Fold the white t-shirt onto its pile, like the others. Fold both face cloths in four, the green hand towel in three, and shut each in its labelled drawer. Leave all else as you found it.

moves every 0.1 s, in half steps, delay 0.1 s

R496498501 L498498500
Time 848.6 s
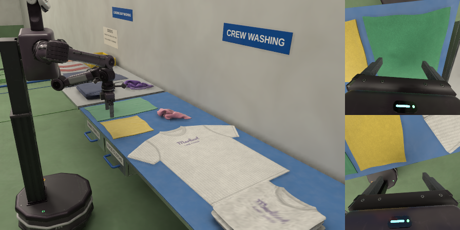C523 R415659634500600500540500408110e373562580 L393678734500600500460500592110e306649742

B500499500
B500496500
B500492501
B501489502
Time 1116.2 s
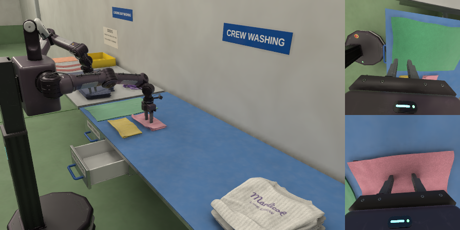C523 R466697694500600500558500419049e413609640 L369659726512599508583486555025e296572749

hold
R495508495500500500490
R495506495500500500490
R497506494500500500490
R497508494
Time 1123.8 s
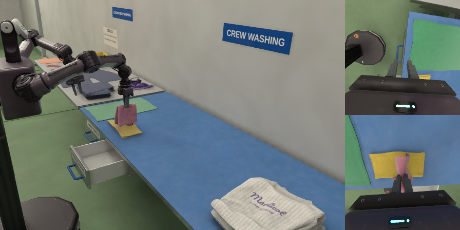C523 R434662666500600500557500418008e402578600 L349659712512599508583486555025e275572735

hold
hold
hold
hold
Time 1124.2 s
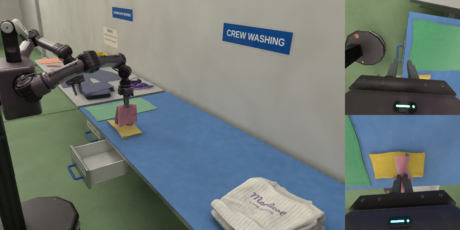C523 R434662666500600500557500418008e402578599 L349659711512599508583486555025e275572735

hold
hold
hold
hold
hold
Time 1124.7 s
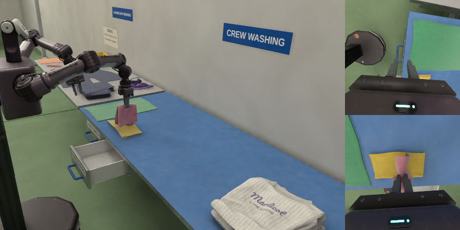C523 R434662666500600500557500418008e402578599 L349659711512599508583486555025e275572735

hold
R484498493500498500500
R468498489502496502500
R454498484504496501500
R444500481502494502500
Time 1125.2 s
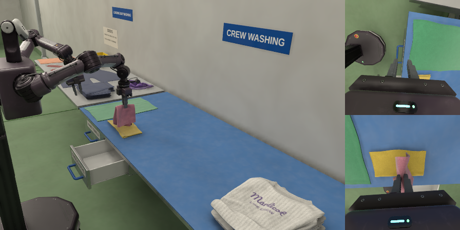C523 R430662665499600501558501419008e403577594 L349659712512599508583486555025e275572735

R440500480502494502500
R442502480503494504500
R442502480505492503500e505498471
R440502480504492501500e503496473
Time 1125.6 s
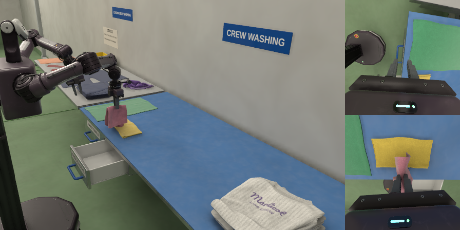C523 R418662661498600503562503421008e405577588 L349659711512599508583486555025e275572735

R439502478502494502500e504502475
R441502478503494504500e504504477
R442504480505492503500
R439504478505494503500
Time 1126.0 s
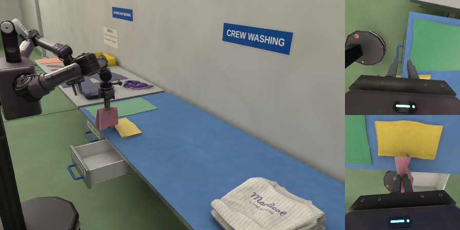C523 R404663657497600506566506425008e406577579 L349659711512599508583486555025e275572735

R433508477505494505500
R431508476507494505500
R433510475507494503500e502508479
R435514477505494503500e502506487
